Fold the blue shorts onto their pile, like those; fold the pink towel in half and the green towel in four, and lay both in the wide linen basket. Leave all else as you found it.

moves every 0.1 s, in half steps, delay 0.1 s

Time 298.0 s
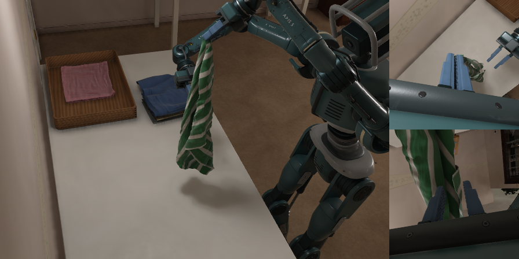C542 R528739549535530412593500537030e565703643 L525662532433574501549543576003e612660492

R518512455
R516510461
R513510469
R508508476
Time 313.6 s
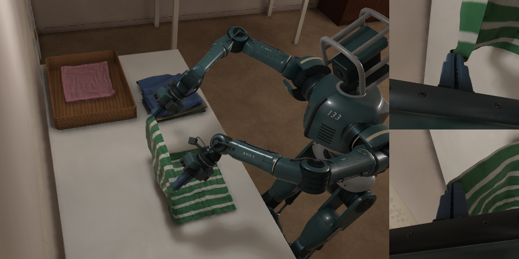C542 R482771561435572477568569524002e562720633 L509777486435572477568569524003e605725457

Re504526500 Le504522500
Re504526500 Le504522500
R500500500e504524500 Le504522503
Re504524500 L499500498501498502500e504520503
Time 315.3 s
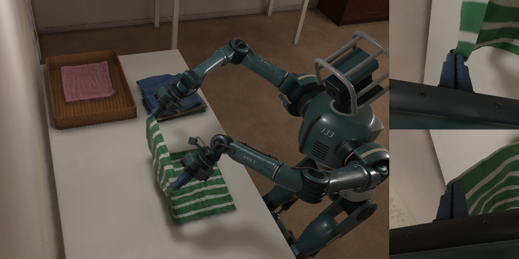C542 R482771561435572477568569524002e565733633 L509777486435572477568569524003e607736458

R529504512 L514502506
R531504513 L515504508
R532506515 L517506507
R535508516 L519506511
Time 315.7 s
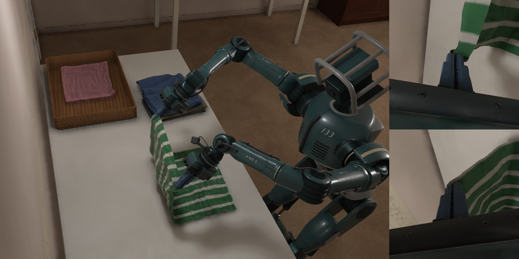C542 R487772564434571477567570524002e567733638 L511777487435572477568569524003e608736457

R538510519 L524508512
R541512520 L527510513
R541516520501500497500 L530512514499500498500
R543520519 L532516515501500497500
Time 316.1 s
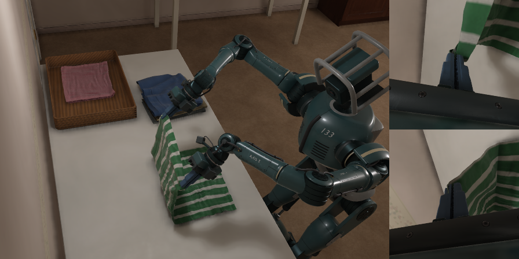C542 R496774568434572476567570524002e571735646 L517779490435572477568569524003e610735454

R544522521e520508530 L535518516
R544524521e522506531 L538522517
R544526521501500497500 L538524517499500498500
R543530519 L538526517501500497500e504498496
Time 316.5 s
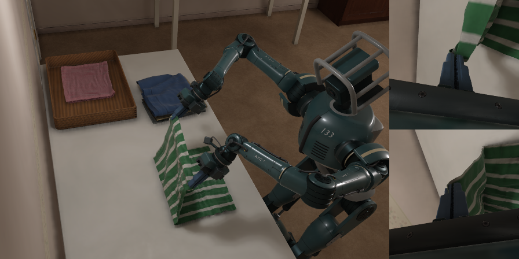C542 R505778572435572477568569524002e574736651 L523783493435573477569569524003e611735452

R543536519501500497500 L538530519e503498496
R543540519501500497500 L538534519501500497500
R541542520501500497500 L538538517500500496500
R540544518501500497500 L538540517
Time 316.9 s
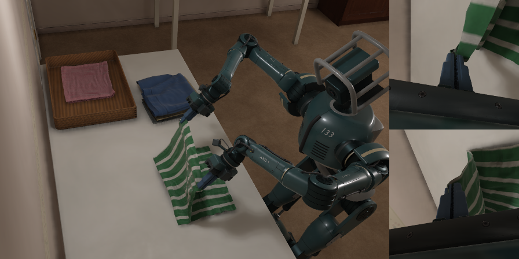C542 R514785576436574477569568525002e578740657 L532789497436574478570567525003e612736451

R538546517501500497500 L536540518501500497500
R537544515501500497500 L535540516501500497500
R535544516501500497500 L532540515501500497500
R535546516503500496500 L532540515502500495500
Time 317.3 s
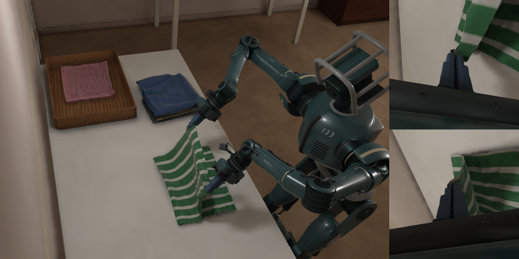C542 R523796579438575478571566525002e582746663 L540798501438575478571566525003e611739450

R532546515502500495500 L530540516
R530546514 L528540515500500496500e492512506
R529544512501500497500 L527542513502500495500e492514506
R526544512503500496500 L524540512e492516506
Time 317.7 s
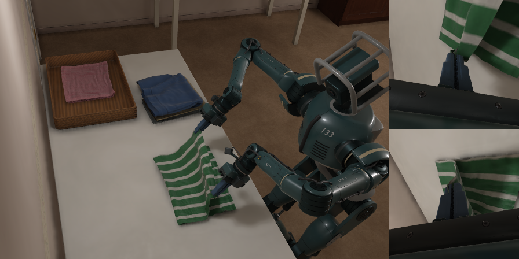C542 R529804582440577479573564525002e584750665 L546806504440577479573563526003e610742451

R525542510502500495500 L524536512501500497500
R525542510 L524536512500500496500
R523540511501500497500 L521534510
R521538510501498497500 L520532508503500496500
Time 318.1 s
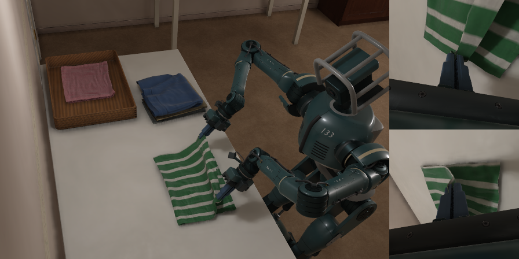C542 R535814585442579479574562526002e586754667 L552815507443579479575561526003e608746452

R517536507501500497500 L517530507
R516534505501500497500 L514528506501500497500
R513532503501500497500e498514501 L512528505501500497500
R511530504501500497500e498520501 L508526503501500497500
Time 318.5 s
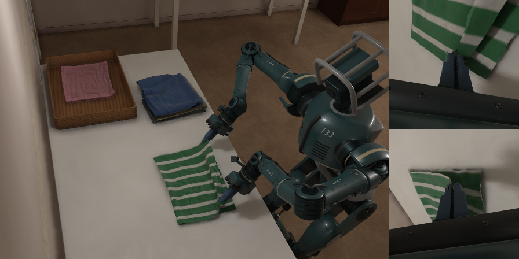C542 R539821586443580480575560527002e587755667 L555820508444580480576559527003e607749452

R506528504503500496500 L505524502501500497500
R505524502 L504522503501500497500
R503514501 L503514501
hold
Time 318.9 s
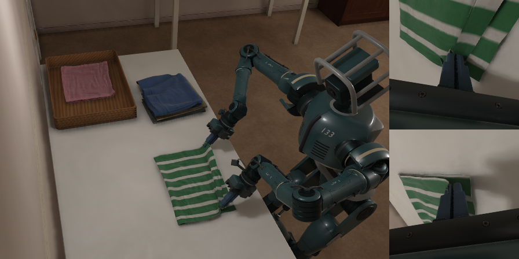C542 R540827587445581481577558527002e586758667 L556825509446582481577558528003e607752453

R500500500499500498500
L500504500
R498500501
hold
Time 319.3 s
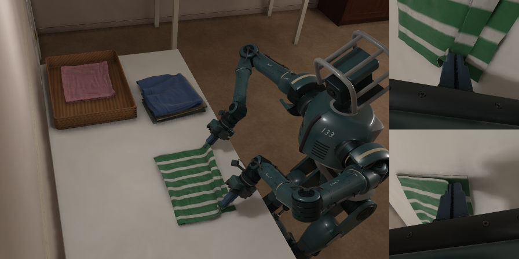C542 R541827587446582480577558527002e586758667 L556826509446582481577558528003e607752453

R497492499 L499494498
R492478497501500502500 L496480496
R488466495499500503500 L493468495498500501500
R486460494499500503500 L490462494499500503500
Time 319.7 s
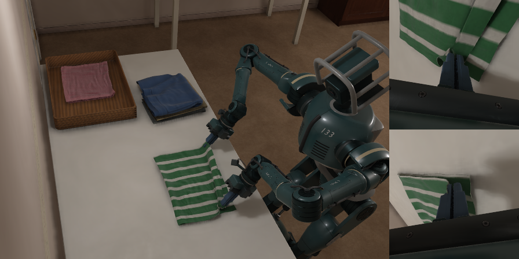C542 R540825587445581481577558527002e586758667 L556824508446582481577557527003e607751453

R486456494499500503500 L488458495499500503500e507474496
R480452492500500504500 L486456494499500503500e508468498
R479452490 L483454493497500504500
R475448490497500504500e496482496 L479452490498500505500
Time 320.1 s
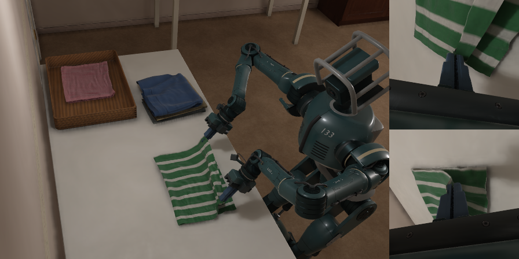C542 R536816585444580480576560527002e586756667 L554816507444581480576559527003e608746452

R472446489498500505500e494478496 L479448488
R471442488498500505500 L476446488498500505500
R466442486498500505500 L471446488
R463442485498500505500 L466446486498500505500
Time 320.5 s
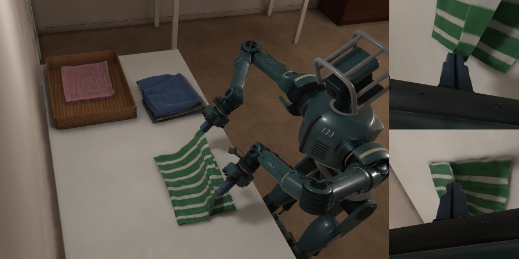C542 R530803583441578479574563526002e584751665 L548803505441578479574562526003e611739451

R461442484498500505500 L462446483498500505500
R458444483498500505500 L462452481498500505500
R453446481498500505500 L457456481498500505500
R452448479498500505500e480470474 L453458479
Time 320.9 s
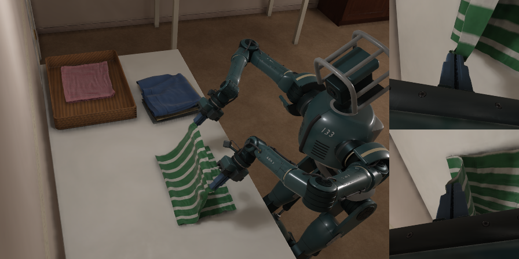C542 R522792580438576478571565525002e581749662 L541794502439576478572565525003e612736450

R445448476498500505500 L448458477497500504500
R443448475 L445460474497500504500
R440456474498500505500 L443466475498500505500e495490512
R440464474 L442474473
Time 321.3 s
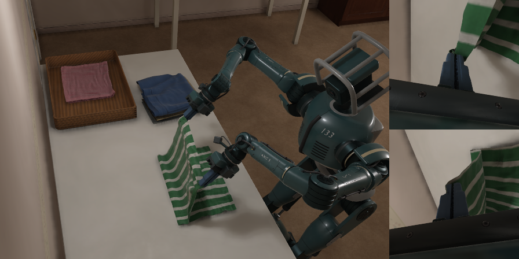C542 R511782575437574477570567525002e576743656 L530785497437574477570567524003e612735452

R441476476498500505500 L442482473498500505500
R441486476 L443492475
R444494477498500505500 L446500478497500504500
R447498480498500505500 L449506479498500505500
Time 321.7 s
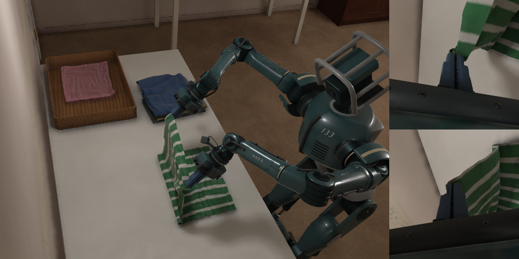C542 R498776569435572477568569524002e570740648 L518781492435572477568569524003e610735454

R450502480498500505500 L451512478
R453504481 L453516479497500504500
R457506481500500504500 L457518481497500504500
R461508484498500505500 L461518484e487516518
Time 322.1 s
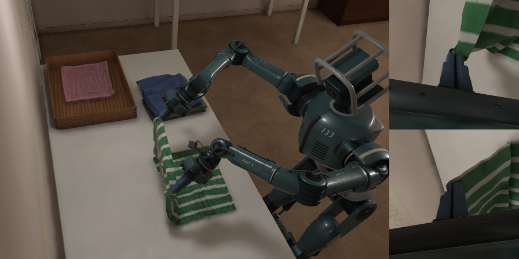C542 R486777564433570476566572523002e565740639 L506783487433570476566572523003e605741459

R464512487 L463520485500500504500e487514518
R467512488499500503500e490498476 L468520485
R478508491e494496483 L479514488
L491506496
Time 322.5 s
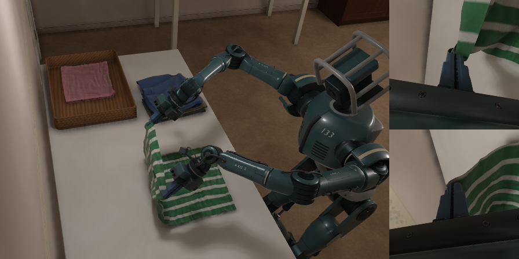C542 R480779562431568476564573523002e563741635 L499787484431568476565573523003e603743462

R498500501
hold
hold
hold
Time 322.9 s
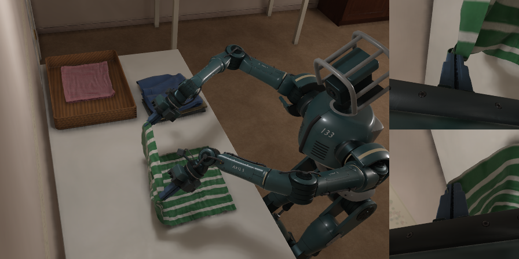C542 R478779561431568476564573523002e562741634 L498788484431568476564573523003e602744462

R512502505 L511500504
R523504511 L521500507
R532504515499500498500 L529502512499500498500
R535504516501500497500 L531504513
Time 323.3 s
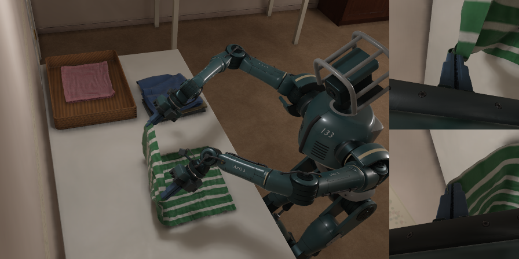C542 R481780562431568476564573523002e564741637 L501788485431568476564573523003e604743460

R535508516 L534506514501498497500
R538510517501500497500 L537506515
R541510520501500497500 L538508517501500497500
R546512520501500497500 L540510518500500496500
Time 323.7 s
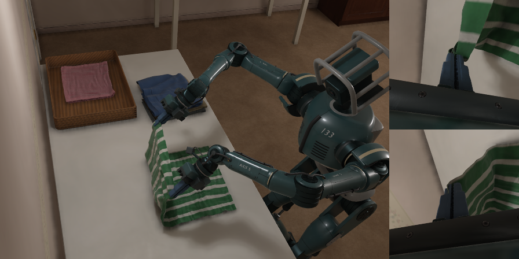C542 R489782566432570476566572523002e567742644 L508789488432569476565572524003e606742457

R546516520501500497500 L543510519
R547518521501500497500 L545512518501500497500e510490488
R548522521503500496500 L546518520503500496500e510492488
R551526521502500495500 L548520521502500495500e508496489
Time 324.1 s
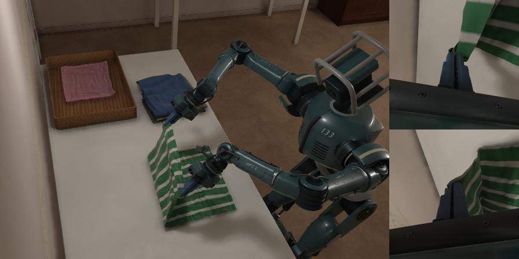C542 R498784570433571476567571524002e570743649 L516791492434571476567571524003e608740455

R551530521 L548522521e506500490
R552532523501500497500 L548524521500500496500e505500493
R551536521503500496500 L548528521502500495500
R550536520502500495500 L546526520
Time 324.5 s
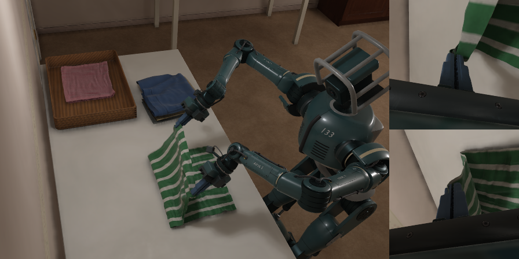C542 R510791575435573477569569524002e576747657 L528797496436573477569568524003e610740452

R547536519502500495500 L544528521502500495500
R546538520502500495500 L542530521502500495500
R544542521502500495500 L540534518502500495500
R541544520502500495500 L539536516502500495500
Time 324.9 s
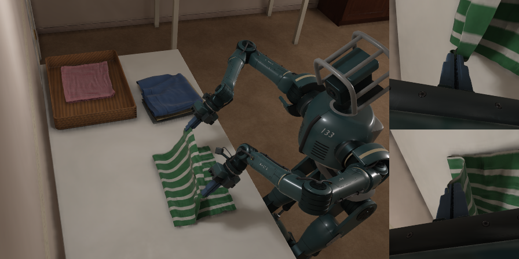C542 R519798578438575478571566525002e579750661 L536802500438575478571566525003e610742451

R539544516502500495500e516508514 L538534517502500495500
R537544515502500495500 L535534516502500495500e496508502
R535542516 L532536515502500495500e494510505
R534542514502500495500 L531534513502500495500e494512505
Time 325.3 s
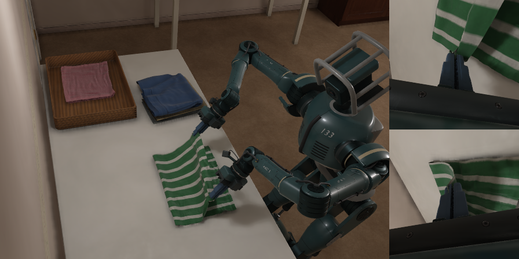C542 R528807582441578479573563526002e583752664 L544809503441578479573563526003e609744451

R533542512 L531534513
R528540511503500496500 L528534511501500497500
R525540510 L525534510500500496500
R522538509501500497500 L520532508500500496500
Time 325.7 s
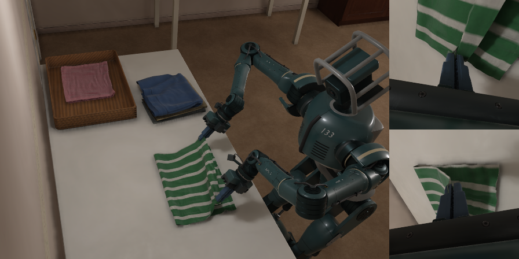C542 R535816585443579480575561526002e586755667 L551816506443580480575560527003e608747451

R520534508500500496500 L518530509501500497500
R517532507 L517528507501500497500
R513530504501500497500 L516526505501500497500
R513526503501500497500 L511522504501500497500
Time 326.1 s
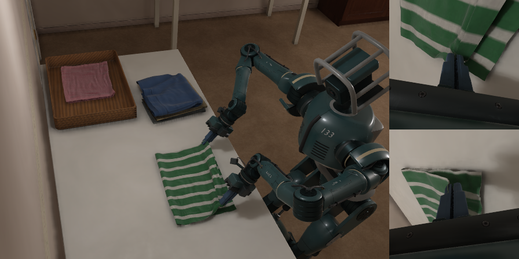C542 R539824587444581480576559527002e587758667 L555823508445581480577558527003e607752452

R508514503 L505512502
R503504501 L503504501
hold
hold
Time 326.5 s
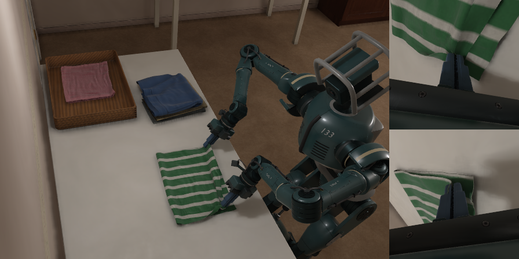C542 R541827587445581480577558527002e587758667 L557826508446582480577558527003e607753452

R501500502500500500512 L503500501502500499511
R504498503500500500522 L507500501500500500521
R506496504 L511498499500500500500
R508496503 L513498500
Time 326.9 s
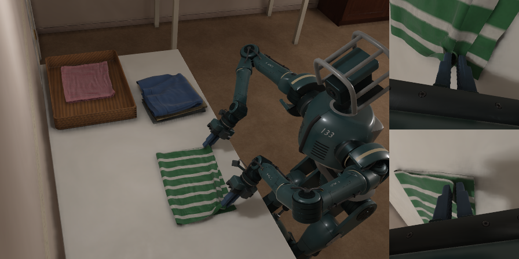C542 R541827587445581481577558527018e587759668 L558826508446582480577557528020e607753452

R509496504 L515498499
R508494507 L518498496
R512490510501500497500 L524500490
R520488512502500495500 L532500484e513490485
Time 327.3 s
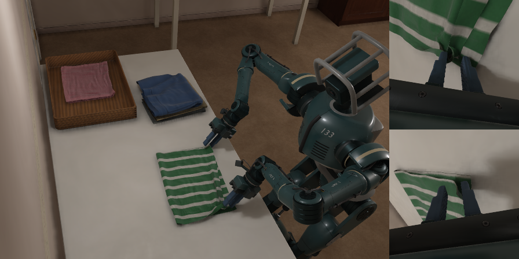C542 R543826588445581481577558527024e589759669 L561825508446582481577557528024e608753451

R521480516503500492500 L539498480
R518474518505500488500 L540494478
R511466517506500486500 L538484478501500497500
R504460513507500483506 L532470479503500492506
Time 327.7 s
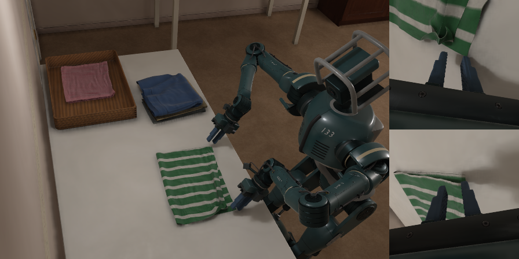C542 R547821592450585482580553528024e594758672 L568825504446582481577557528024e611751447

R497452508506500481500 L521452485504500487500
R492448502506500481516 L512438487505500484512
R485450496507500483500 L502430490506500481500
R481454494507500483521 L494432492506500481507
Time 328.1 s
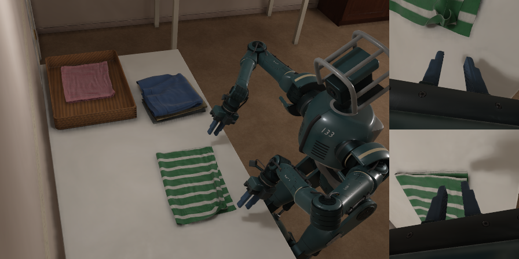C542 R546810593463592487587539530028e591754670 L574813500454587484582549529040e620742440

R480462492504500487500 L490444494507500483500
R481472494504500489500 L488458495506500486500
R489486496 L495478498
L497494499
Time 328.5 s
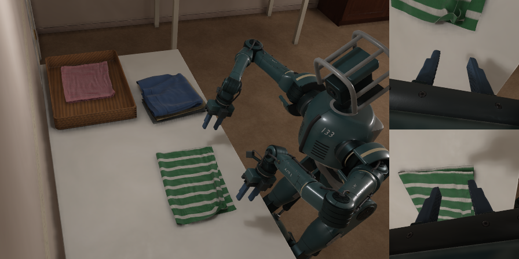C542 R542803592472595490590530532045e586751667 L572803499465593488587538531046e622738439

R500500500
hold
hold
hold
L496500502504490498489e498492505
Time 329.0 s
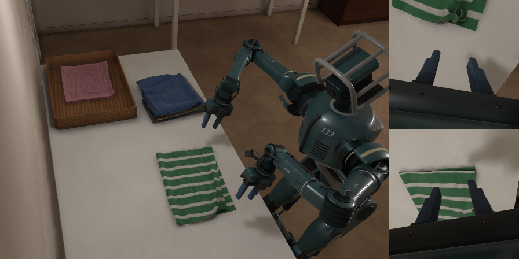C542 R542803592472595490590530532045e586751667 L572803499465593487587538531046e622738439

L493502504505480497500
L491502504507476496500
L491502504509474496500
L492502506510472497500
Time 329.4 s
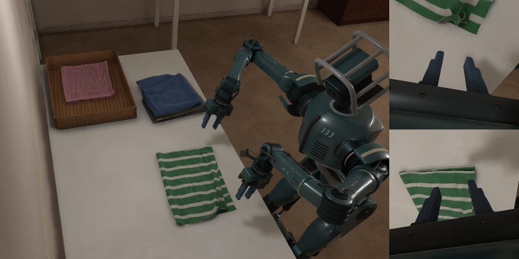C542 R542803592472595490590530532045e586751667 L570803500469594487582533547035e620738441

L490502507510470497500
L489504505511470495500
L489504505511468495500
L489504505512468496500
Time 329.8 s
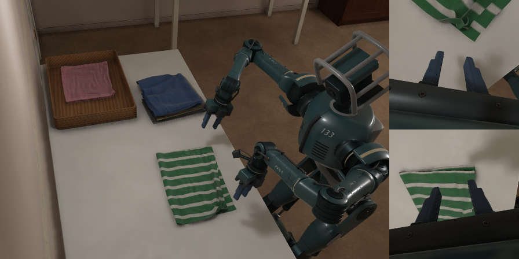C542 R542803592472595490590530532045e586751667 L568804501475596488570527567035e618739443

L490504507512468496500
L490506507511466495500
L488506508511464495500
L488508508513464496500e491504509
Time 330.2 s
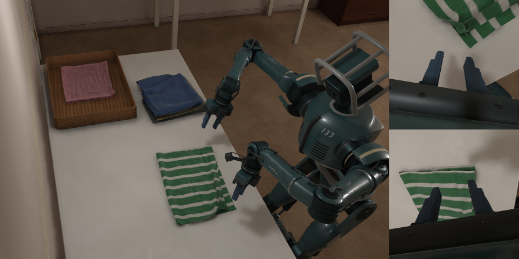C542 R542803592472595490590530532045e586751667 L565805503481598490551518584035e615741445

Re503490501 L489508505513464496500
L489508505512464496500
L490508507511464495500
L490508507508464494500
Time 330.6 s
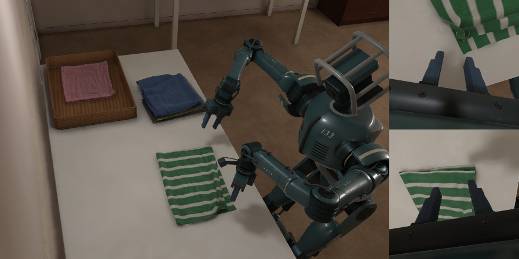C542 R542803592472595490590530532045e587750667 L563806504486599494531510595035e614742446

L488510508506468495500
L488512508504468496500
L487514506504468494500
L489516505504470494500
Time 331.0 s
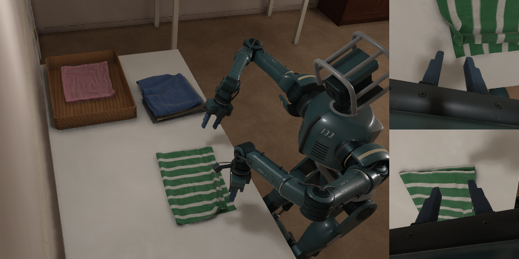C542 R542803592472595490590530532045e586750667 L561809506492600496504505600035e611745449

L489518505506470495500e488504513
L492520506504470496500e491506509
L493520504504470496500e491510509
L496522504504472494500
